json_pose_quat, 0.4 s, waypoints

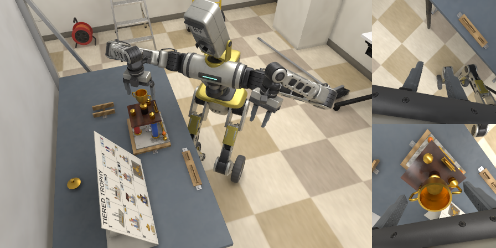R 340 -250 268, 0 0 -100, -12 99 0, 110. L 333 287 293, 28 -9 -95, -29 -96 0, 42. Base. Camera 1137 366 1106, -61 -30 -73, -41 91 -4
{"right": {"position": [0.340, -0.250, 0.268], "rotation": [0.001, 0.062, -0.998, 0.001], "gripper": 0.110}, "left": {"position": [0.333, 0.287, 0.293], "rotation": [0.022, 0.978, -0.147, 0.149], "gripper": 0.042}, "base": [0.000, 0.000, 0.000]}

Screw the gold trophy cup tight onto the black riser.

{"right": {"rotation": [0.005, 0.384, -0.923, -0.001]}}
